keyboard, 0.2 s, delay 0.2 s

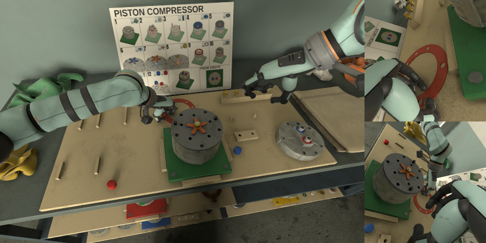R 177 261 270, 0 100 0, -95 0 32, 18, tips 14 18 90, 14 61 91, 5 37 63. L -53 451 378, 0 100 0, -77 0 -64, 6, tips 14 -25 90, 15 -52 91, 5 -36 55. Base. Head -1 37. Camera 460, 0 78 63, 100 0 0

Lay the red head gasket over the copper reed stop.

L> r3 s1 x6 thumb -1 3 2 index -1 -3 2
